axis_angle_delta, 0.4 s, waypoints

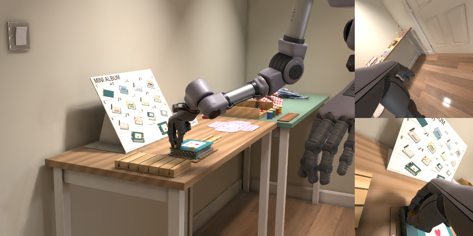R 375 -471 49, 2 -4 -100, 2 -100 4, 8, tips 14 35 124, 21 59 125, 5 57 125, -12 42 56, -28 40 51. L 593 425 239, 0 0 -100, -100 0 0, 96, tips 15 12 123, 26 -105 124, 5 -106 125, -16 -106 122, -40 -102 103. Base. Camera 1124 891 439, -47 -86 -19, -88 48 1

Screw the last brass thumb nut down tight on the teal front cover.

right position: 0.0 -0.2 0.0; rotation: 0.00 0.01 -1.00 55.1; gripper: 0.0; thumb: 0.4 1.1 -0.3; index: 0.0 -0.5 -0.1; middle: 0.0 -0.4 -0.2; ring: 0.0 0.1 0.0; little: 0.0 0.1 0.0
left position: 0.0 0.0 0.0; rotation: -0.89 0.44 -0.16 0.1
base: 0.0 0.0 0.0
